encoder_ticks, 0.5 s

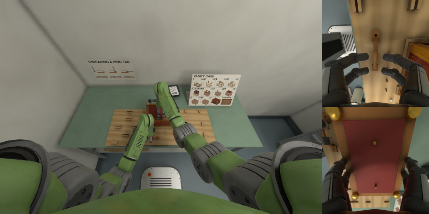R joints -22 28 12 62 135 127 157, 562 1 146, 0 0 -100, 100 1 0, 126, tips 19 -73 147, 18 75 146, -18 73 147, -18 -74 147. L joints -20 -9 10 100 135 126 -27, 383 86 67, 0 0 -100, 100 -5 0, 28, tips 18 22 131, 18 -21 131, -18 -22 130, -18 22 131. Torso joints 842. Base. Head 0 56. Camera 105 1 877, 56 0 -83, 0 -100 0
1794,2363,2180,2756,3587,3490,3835,126,19,-73,147,18,75,146,-18,73,147,-18,-74,147,1816,1947,2167,3181,3589,3484,1740,28,18,22,131,18,-21,131,-18,-22,130,-18,22,131,842,0,0,2048,2048,2685

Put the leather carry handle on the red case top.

1814,2281,2264,2823,3493,3614,3711,126,19,-73,147,18,73,147,-18,72,147,-18,-73,147,1815,1946,2168,3182,3589,3484,1740,28,18,23,131,18,-22,131,-18,-22,131,-18,22,131,842,0,0,2048,2050,2685
